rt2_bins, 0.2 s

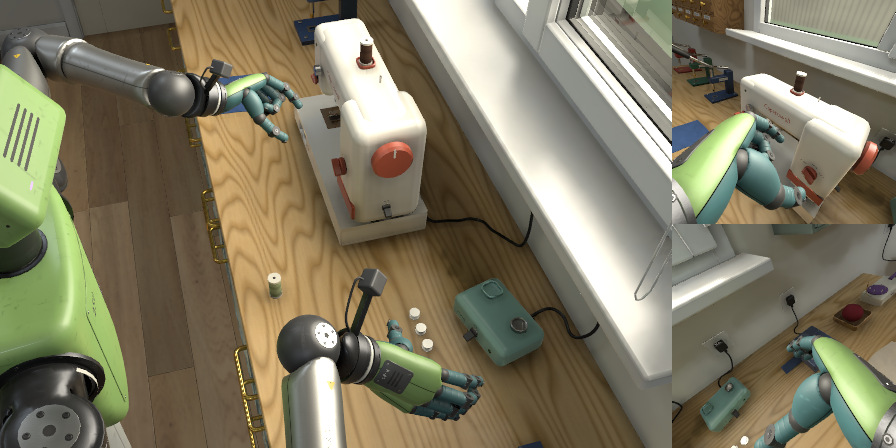R 522 -206 279, 59 46 -66, 52 -85 -13, 96, tips 15 -22 118, 21 113 120, 4 114 121, -13 116 116, -28 113 96. L 489 318 286, 63 -39 -67, -60 -79 -10, 46, tips 15 -5 124, 15 -87 125, 6 -44 74, -10 -40 66, -22 -39 60. Camera 210 -652 1144, 23 62 -75, 94 -35 0

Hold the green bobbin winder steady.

0 151 132 109 125 126 153 0 128 130 130 128 128 128 128 128 128 128 128 128 128 128 128 127 115 96 124 130 103 187 129 116 127 130 141 127 128 128 125 128 127 126 128 128 127
